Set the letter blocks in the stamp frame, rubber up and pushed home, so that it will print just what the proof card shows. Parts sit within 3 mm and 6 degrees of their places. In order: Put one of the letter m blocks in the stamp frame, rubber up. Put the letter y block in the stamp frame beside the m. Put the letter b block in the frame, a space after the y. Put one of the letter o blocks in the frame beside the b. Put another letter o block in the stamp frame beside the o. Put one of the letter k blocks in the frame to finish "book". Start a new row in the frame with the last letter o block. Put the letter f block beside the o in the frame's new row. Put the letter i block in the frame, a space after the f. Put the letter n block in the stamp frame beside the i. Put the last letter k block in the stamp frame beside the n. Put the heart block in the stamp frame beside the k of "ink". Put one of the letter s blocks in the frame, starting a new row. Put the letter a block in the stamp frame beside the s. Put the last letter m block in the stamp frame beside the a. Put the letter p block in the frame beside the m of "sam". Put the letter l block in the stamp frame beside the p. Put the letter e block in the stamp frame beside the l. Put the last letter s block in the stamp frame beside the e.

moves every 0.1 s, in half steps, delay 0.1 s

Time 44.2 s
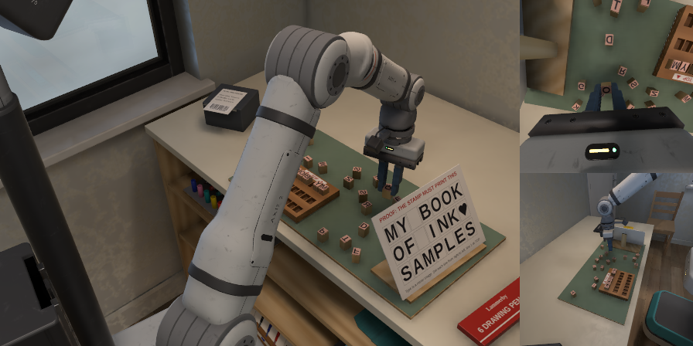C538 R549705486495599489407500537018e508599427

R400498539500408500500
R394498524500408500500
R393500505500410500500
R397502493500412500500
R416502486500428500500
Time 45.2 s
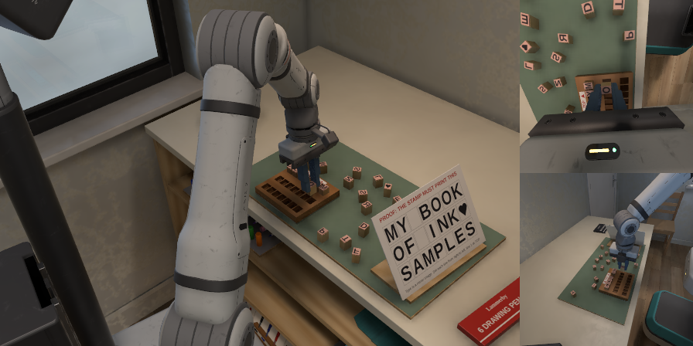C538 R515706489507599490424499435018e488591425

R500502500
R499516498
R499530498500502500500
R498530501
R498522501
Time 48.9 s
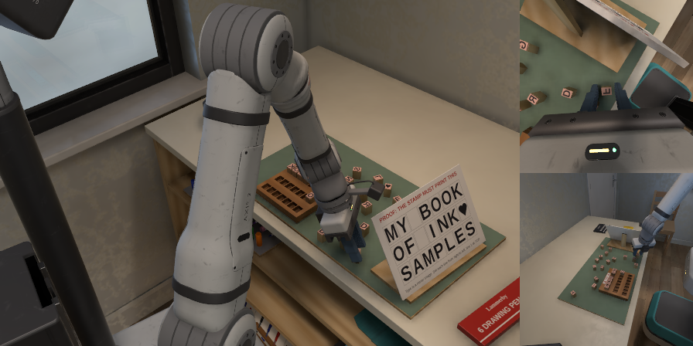C538 R536717447534594489470500404022e493584411

hold
hold
R500502500
hold
hold
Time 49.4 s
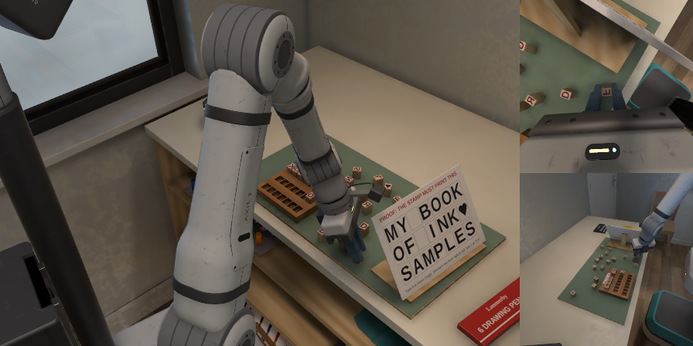C538 R536717447534594489470500405018e493584411

hold
R485460506
R473424510500504500500
R472432513500526500500
R481470518500550500500
R485494528498574501500
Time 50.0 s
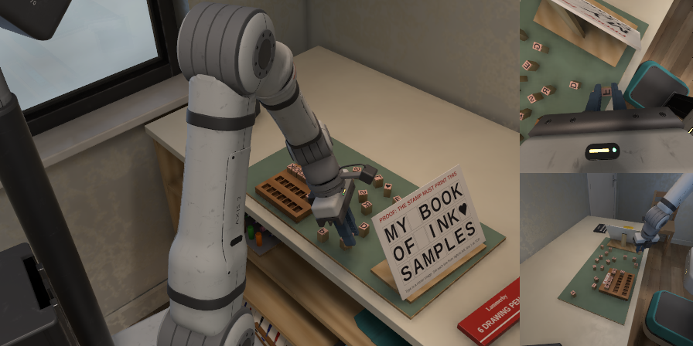C538 R531705449532594486459501409018e487580405

R480498531498590501500
R476498532500600500500
R476500535500600500500
R476500535500600500500
R475502537500600500500
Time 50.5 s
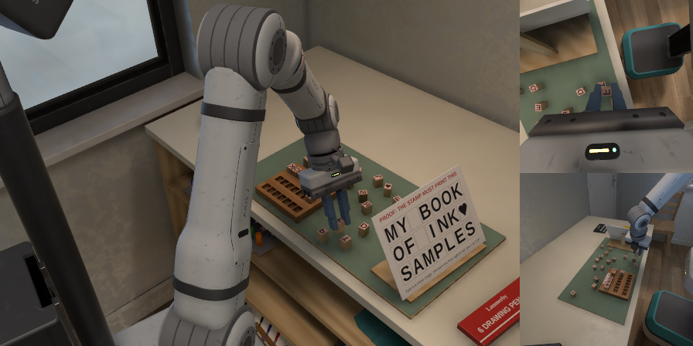C538 R526705458511594466405500470018e492587418

R475502540501600502500
R475500540501600502500
R476500542500600500500
R475500545500600500500
R475500545500600500500
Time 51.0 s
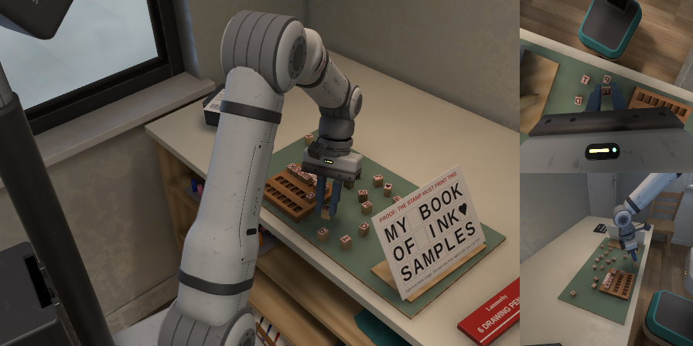C538 R519705469480594471418500558018e498592423

R478498545500600500500
R479500547503600500500
R480500548503600500500
R482498547500600500500
R485500548500600500500
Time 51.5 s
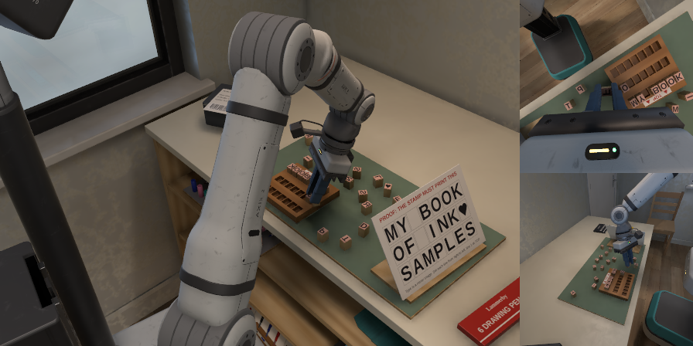C538 R513705483465594502506500600018e499590420

R486502546502600499500
R488500545502598499500
R489502537500580500500
R494504526500558500500
R496504512502530499500
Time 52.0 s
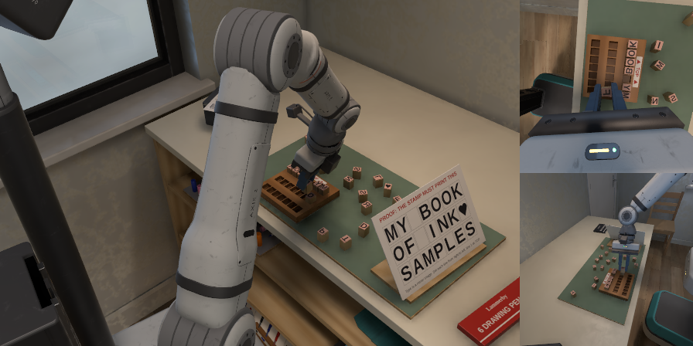C538 R510706493476594526574501568018e494588418

R498500504502510499500
R500500500
hold
R500502500
R499516498
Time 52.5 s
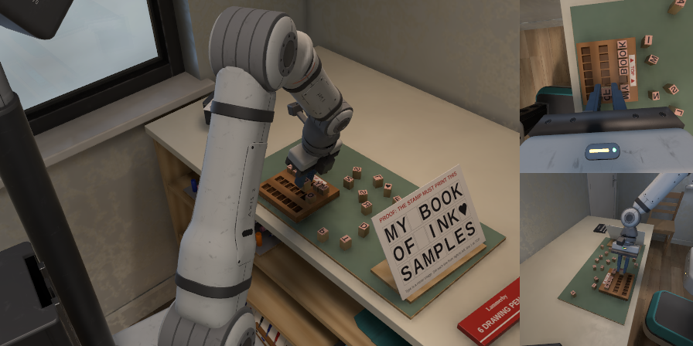C538 R510706494477594527577500564018e494587418

R499530498
R500530500
R500522500
R500520500
R500520500
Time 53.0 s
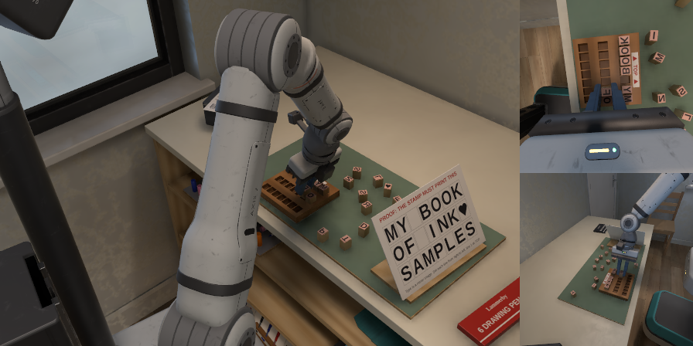C538 R510713494477594527576500564018e496590422

R500512500
hold
hold
R500502500497500500512
R500500500
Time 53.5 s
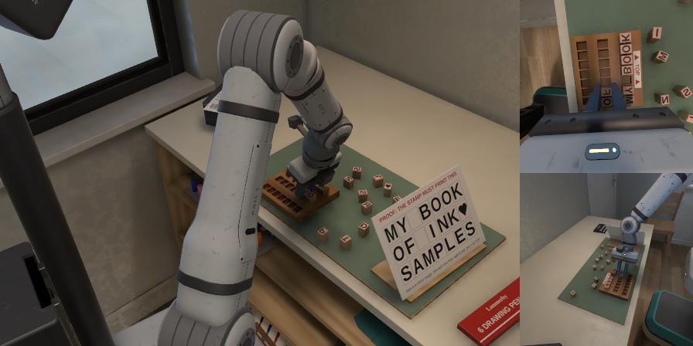C538 R510714494477594527576500564018e496591422

hold
hold
hold
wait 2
R500480500
R501464502500496500500
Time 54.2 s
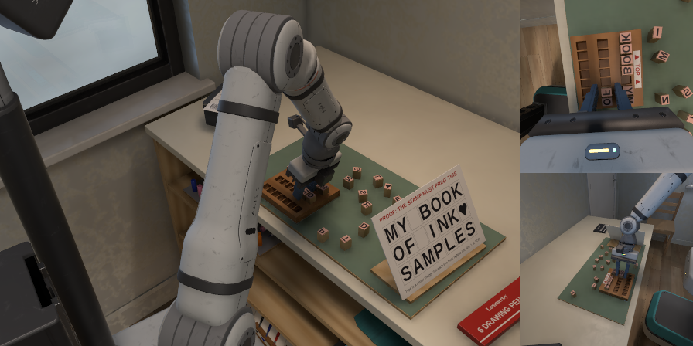C538 R510714494477594526576500564030e496590422

R500466517498476497500
R501484536493454490500
R503498557490430485500
R503500566489414481500
R507502571492406479500
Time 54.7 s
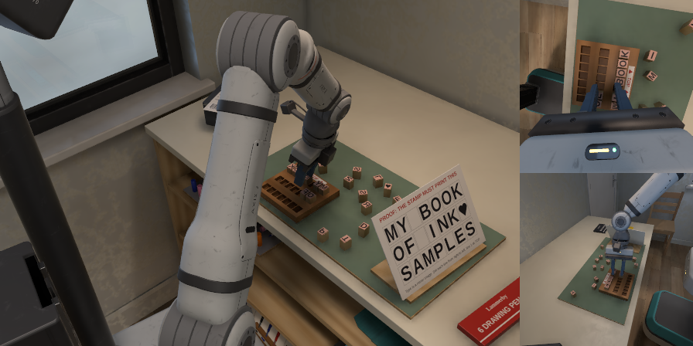C538 R511708504478597509538499592030e495596430

R507504576495404476500
R510506576500406476500
R510508576504410478500
R508512563507424483500
R505516548508444487500
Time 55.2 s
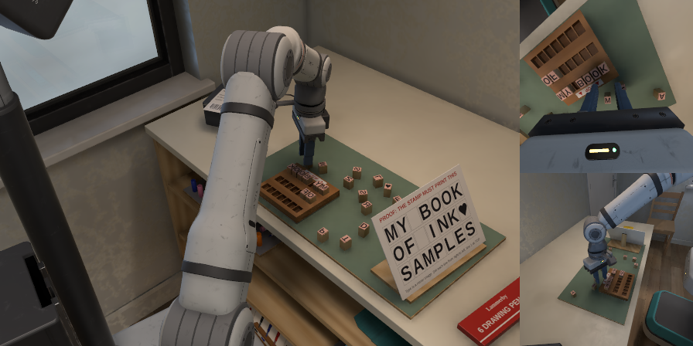C538 R513709522495600498464500593030e492609445

R503510525504472492500
R500504507
R500500500
R500500500500500500500
R500500500
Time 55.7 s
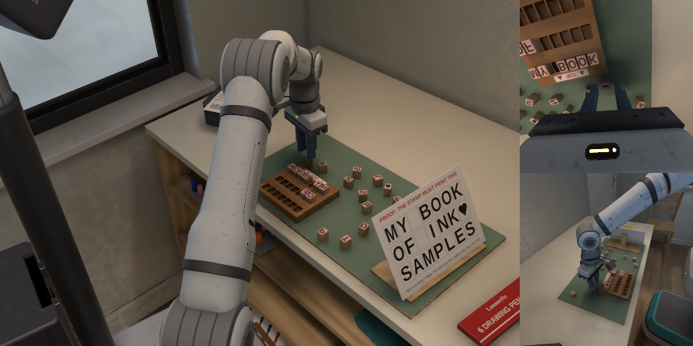C538 R514711527500600500447500585030e492612447

hold
R503504500
R506510501
R506516501
R502520499
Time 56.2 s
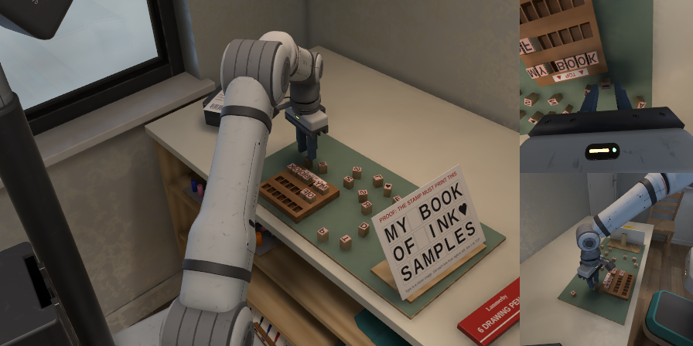C538 R515713527500600500447500585030e492613448

R500522500
R500520500500500500470
R500512500
R499506498
hold
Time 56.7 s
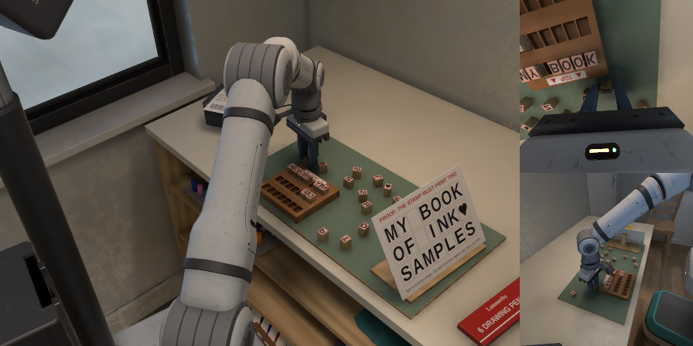C538 R515717527500600500447500585030e493614449

R500500500
hold
hold
hold
hold
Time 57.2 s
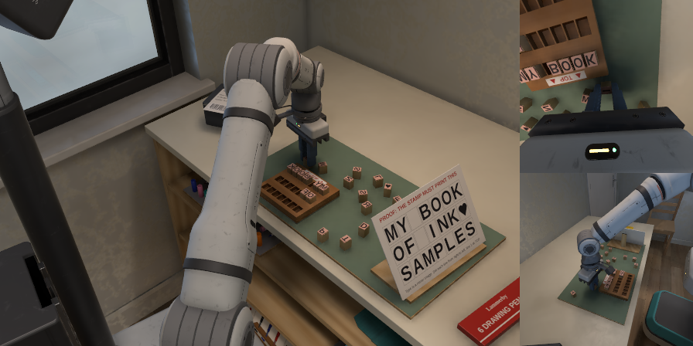C538 R515717527500600500447500585018e493615449

R500468500
R499440498500504500500
R494438485503524500500
R488462467500546500500
R485480452500570500500
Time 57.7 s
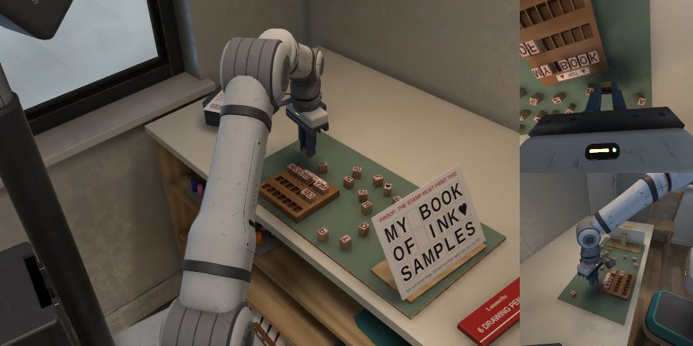C538 R514707524500600500462500593018e491607444

R481490442500586500500
R479496436500594500500
R478500435498594501500
R479502436498594501500
R479502439500592500500
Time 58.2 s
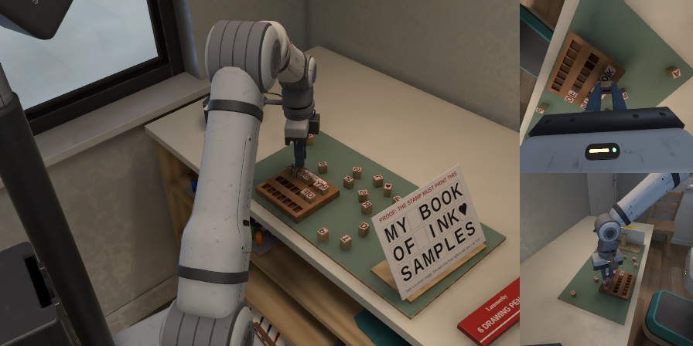C538 R508706507500600500542500591018e488597433

R481502450500576500500
R488504462500556500500
R493504480498530501500
hold
R500498500
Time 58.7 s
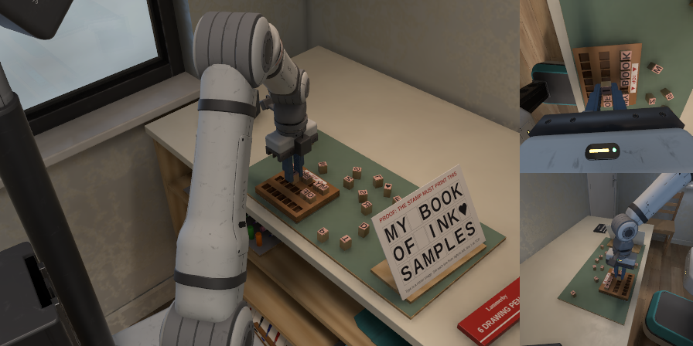C538 R505707499500600500576500565018e486592428

R500498500500500500500
R500500500
R503510500
R504518499
R503520498
